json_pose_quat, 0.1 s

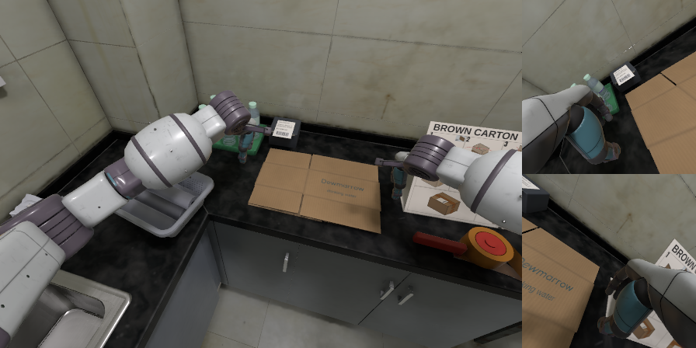R 738 -372 95, -1 -12 -99, 96 -29 2, 50, tips 22 23 153, 30 93 154, 6 93 154. L 807 126 140, 1 7 -100, -100 6 -1, 50, tips 21 -23 153, 30 -93 155, 6 -93 155. Base. Head 6 46. Camera 161 8 702, 69 7 -72, 10 -100 0
{"right": {"position": [0.738, -0.372, 0.095], "rotation": [0.045, 0.803, 0.593, -0.041], "gripper": 0.050, "thumb": [0.022, 0.023, 0.153], "index": [0.030, 0.093, 0.154], "middle": [0.006, 0.093, 0.154]}, "left": {"position": [0.807, 0.126, 0.140], "rotation": [0.029, -0.686, 0.727, 0.022], "gripper": 0.050, "thumb": [0.021, -0.023, 0.153], "index": [0.030, -0.093, 0.155], "middle": [0.006, -0.093, 0.155]}, "base": [0.000, 0.000, 0.000], "head": [0.099, 0.799]}

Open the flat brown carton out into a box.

{"right": {"thumb": [0.022, 0.022, 0.153], "index": [0.030, 0.092, 0.155], "middle": [0.006, 0.094, 0.154]}, "left": {"position": [0.821, 0.111, 0.104], "rotation": [0.034, -0.685, 0.728, 0.021], "index": [0.030, -0.094, 0.154]}}
